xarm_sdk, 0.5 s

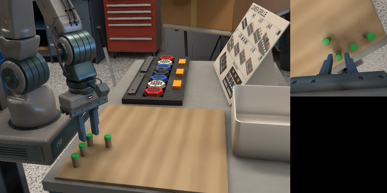R 321 -165 876, 0 0 -100, -50 -86 0, 30. Camera 624 -800 1276, -21 89 -41, 98 21 -5
arm.set_servo_cartesian([321.1, -165.2, 876.1, 180.0, -0.2, -30.2])
arm.set_gripper_position(230)

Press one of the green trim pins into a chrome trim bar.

arm.set_servo_cartesian([320.9, -165.0, 876.1, 180.0, -0.2, -30.2])
arm.set_gripper_position(0)
